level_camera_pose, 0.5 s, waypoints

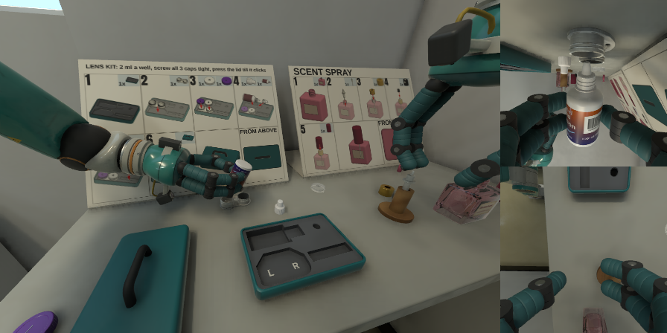R 228 86 181, 0 100 -1, -30 1 95, 32, tips 0 -25 145, 12 24 147, -12 24 147. L -28 151 272, 96 27 11, -11 0 99, 26, tips 0 22 145, 12 -21 146, -12 -21 146. Base. Head -14 26. Camera 216, 0 44 90, 100 0 0
R557521295500600499470501595032t500500500i500500500m500500500 L493538318596527511489500599026t500500500i500500500m500500500 B500500500 E500500

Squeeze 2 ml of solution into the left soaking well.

Rt500499500 L493538318596527511489500599011t500487496i500509497m500511496 E500499
